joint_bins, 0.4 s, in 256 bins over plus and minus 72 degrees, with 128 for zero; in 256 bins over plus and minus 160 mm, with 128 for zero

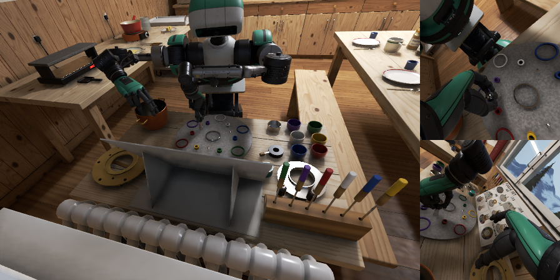R joints 135 84 -94 112 123 -59 -30, 546 -251 886, 14 21 -97, 55 79 26, 96, tips 15 -12 123, 23 106 124, 6 106 125, -10 40 67, -21 39 60. L joints 120 7 -87 90 115 -98 -105, 450 -74 780, 30 -6 -95, 94 -17 31, 19, tips 16 -30 124, 23 -65 125, 6 -63 125, -10 -43 56, -22 -42 51. Torso joints 59. Base. Camera 1123 78 1261, -73 -12 -67, -10 99 -7

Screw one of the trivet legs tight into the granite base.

128 128 128 128 128 128 128 255 128 128 128 128 128 128 128 128 128 128 128 128 128 128 128 129 127 128 128 128 125 120 62 128 141 132 128 120 130 128 123 130 128 128 128 128 128 128 128 128 128 128
